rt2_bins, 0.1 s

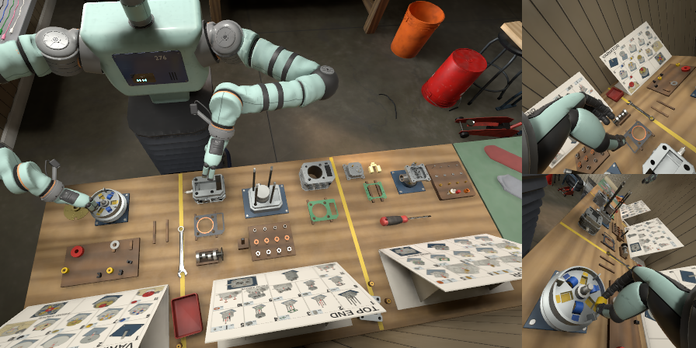R 409 -259 104, 0 -1 -100, 44 90 -1, 2, tips 12 28 104, 14 49 105, 5 36 54. L 406 135 279, -5 -26 -97, -98 17 0, 30, tips 13 -18 105, 18 -61 105, 4 -60 105. Base. Camera 775 201 965, -43 10 -89, 14 99 5

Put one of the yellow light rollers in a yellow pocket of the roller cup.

0 127 129 126 128 127 127 255 128 128 128 128 128 128 128 128 128 128 128 128 128 128 128 161 128 128 128 128 128 128 128 128 128 128 128 128
